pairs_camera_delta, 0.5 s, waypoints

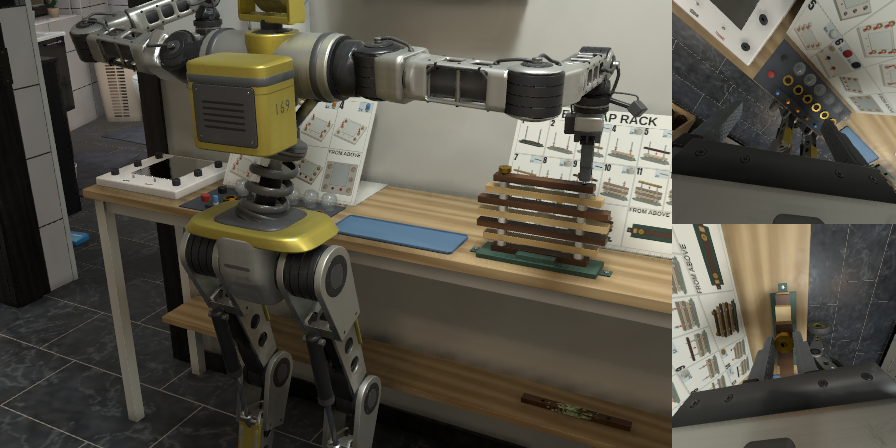R 483 -100 1496, 4 93 36, -36 34 -87, 25. L -305 -352 1924, 3 93 36, 100 -2 -3, 110. Base. Camera 670, -4 -93 -36

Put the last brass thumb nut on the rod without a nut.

R: position x=-1 y=-1 z=+0 rotation rx=+2.7 ry=+60.4 rz=+23.0 grip=-6 | L: position x=+0 y=+0 z=+0 | base forward=+0 left=+0 turn_left=+0.0
